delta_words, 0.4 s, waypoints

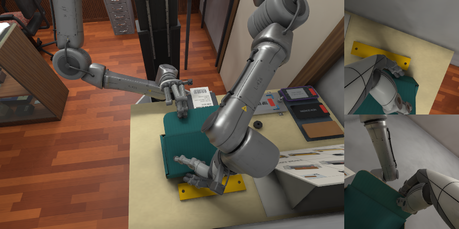R 18 427 275, 15 24 -96, 3 -97 -24, 0, tips 19 51 131, 24 63 135, 10 64 135, -11 47 60. L 22 520 143, -79 51 34, -41 -86 32, 72, tips 12 -7 134, 26 -94 135, 9 -98 135, -11 -44 71. Base. Camera 1423, -2 84 54, 100 2 0

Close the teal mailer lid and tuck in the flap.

R right 1 down 12 near 7 tipaway 3 ccw 1 tipleft 1t503528484i498480492m496483492r500500500 L left 2 down 1 away 5 tipaway 1 close 14t500500500i500500500m494512499r500500500 B500500500
